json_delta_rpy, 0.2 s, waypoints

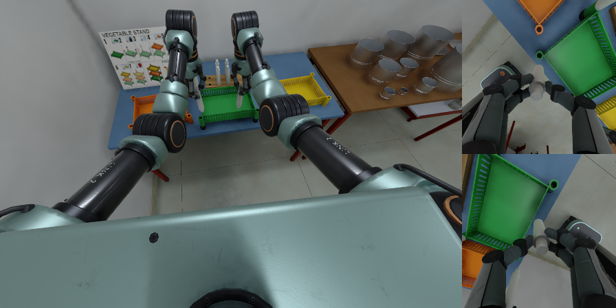R 669 -108 245, 0 0 -100, -83 -56 0, 13, tips 0 -15 144, 12 16 146, -12 15 145. L 646 75 265, 0 0 -100, 78 -63 0, 13, tips 0 15 144, 12 -16 146, -12 -14 145. Base. Camera 113 -6 725, 45 -5 -89, -11 -99 0

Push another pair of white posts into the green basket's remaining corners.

{"right": {"position": {"x": 2.2, "y": -0.5, "z": -1.5}, "rotation": {"roll": 0.1, "pitch": 0.0, "yaw": 0.3}, "grip": 0.00, "thumb": {"thumb_x": 0.0, "thumb_y": 26.1, "thumb_z": -14.0}, "index": {"index_x": 0.0, "index_y": -24.9, "index_z": -11.9}, "middle": {"middle_x": 0.0, "middle_y": -21.9, "middle_z": -10.5}}, "left": {"position": {"x": 2.6, "y": -0.8, "z": -1.5}, "rotation": {"roll": -0.2, "pitch": 0.0, "yaw": 0.5}, "grip": 0.00, "thumb": {"thumb_x": 0.0, "thumb_y": -28.0, "thumb_z": -15.5}, "index": {"index_x": 0.0, "index_y": 24.9, "index_z": -12.0}, "middle": {"middle_x": 0.0, "middle_y": 21.5, "middle_z": -9.8}}, "base": {"forward": 1.3, "left": -0.2, "turn_left": 0.0}}
